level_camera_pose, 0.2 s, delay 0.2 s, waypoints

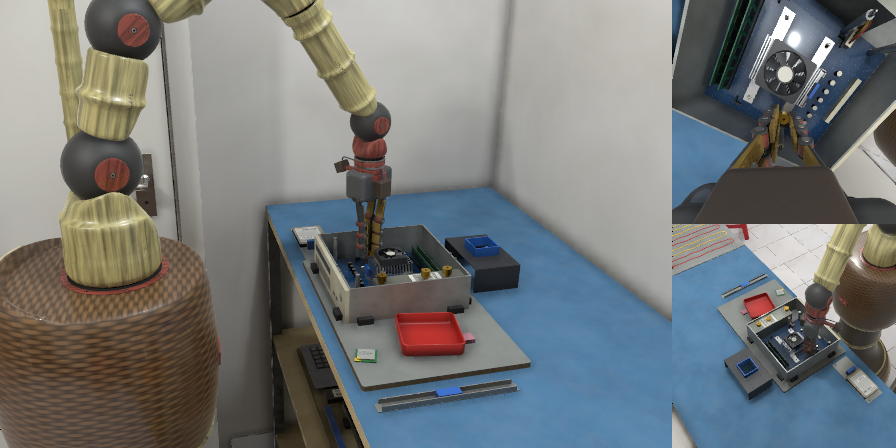R 71 627 1367, 0 100 0, -69 0 -73, 15. Camera 686, 0 39 92, 100 -1 0
R518657592500600500431500427015

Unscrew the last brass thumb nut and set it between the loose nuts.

R518656592500600500431500428020
